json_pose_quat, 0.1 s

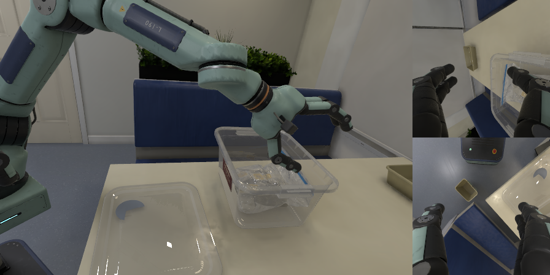R 532 9 335, 0 0 -100, 0 100 0, 152, tips 0 -92 177, 15 90 178, -15 90 178. L 810 565 284, 63 57 -53, -40 -35 -85, 113, tips 0 68 176, 15 -67 178, -15 -67 178. Camera 837 39 500, -46 77 -44, 83 55 10
{"right": {"position": [0.532, 0.009, 0.335], "rotation": [0.000, 0.000, 1.000, 0.000], "gripper": 0.152, "thumb": [0.000, -0.092, 0.177], "index": [0.015, 0.090, 0.178], "middle": [-0.015, 0.090, 0.178]}, "left": {"position": [0.810, 0.565, 0.284], "rotation": [0.443, -0.798, 0.359, -0.195], "gripper": 0.113, "thumb": [0.000, 0.068, 0.176], "index": [0.015, -0.067, 0.178], "middle": [-0.015, -0.067, 0.178]}}

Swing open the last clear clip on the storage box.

{"left": {"position": [0.814, 0.562, 0.284], "rotation": [0.443, -0.797, 0.360, -0.197], "index": [0.015, -0.068, 0.178]}}
